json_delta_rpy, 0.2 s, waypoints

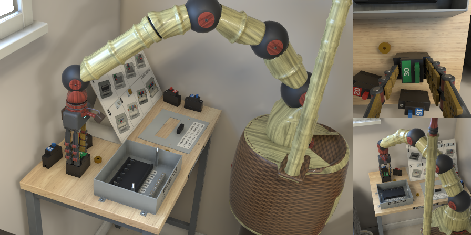R 625 410 68, 0 0 -100, -14 99 0, 55. Camera -97 1357 975, 32 -78 -53, -90 -43 10

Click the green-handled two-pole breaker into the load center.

{"arm": {"position": {"x": 0.3, "y": -0.6, "z": 0.0}, "grip": 0.06}}
